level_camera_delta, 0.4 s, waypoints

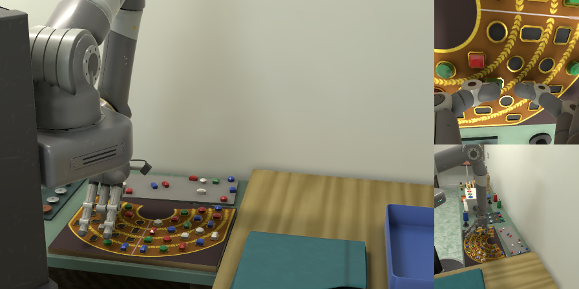R -253 859 1621, -2 99 -10, -17 -10 -98, 18, tips 0 -20 153, 30 121 160, 0 21 160, -30 121 160. Base. Camera 892, 1 37 93, 100 -2 0

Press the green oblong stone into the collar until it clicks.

R527478531498506500502t500497505i500500500m500500500r500500500 B500500500
